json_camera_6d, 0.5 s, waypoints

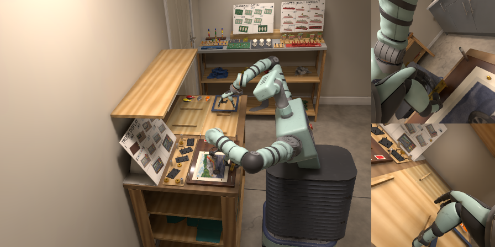R 259 -110 1978, 10 84 53, -97 -4 24, 61, tips 13 -11 103, 13 89 104, 5 37 62. L 241 225 1590, 5 84 54, -97 -9 24, 5, tips 14 -26 90, 16 -50 92, 5 -38 53. Base. Camera 1085, -10 -84 -53
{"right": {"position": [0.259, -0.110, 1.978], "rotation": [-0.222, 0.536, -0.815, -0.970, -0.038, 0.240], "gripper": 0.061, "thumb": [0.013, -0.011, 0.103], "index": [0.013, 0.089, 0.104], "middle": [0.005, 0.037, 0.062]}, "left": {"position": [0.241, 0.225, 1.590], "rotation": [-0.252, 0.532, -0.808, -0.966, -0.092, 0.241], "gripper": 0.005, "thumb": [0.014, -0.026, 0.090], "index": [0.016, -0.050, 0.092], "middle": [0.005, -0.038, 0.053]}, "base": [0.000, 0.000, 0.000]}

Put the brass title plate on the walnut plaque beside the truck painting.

{"right": {"position": [0.259, -0.110, 1.978], "rotation": [-0.222, 0.536, -0.815, -0.970, -0.040, 0.238], "gripper": 0.060, "thumb": [0.013, -0.011, 0.103], "index": [0.013, 0.088, 0.104], "middle": [0.005, 0.037, 0.062]}, "left": {"position": [0.242, 0.237, 1.597], "rotation": [-0.260, 0.531, -0.806, -0.964, -0.096, 0.247], "gripper": 0.000, "thumb": [0.016, -0.035, 0.087], "index": [0.017, -0.041, 0.087], "middle": [0.005, -0.038, 0.052]}, "base": [0.000, 0.000, 0.000]}
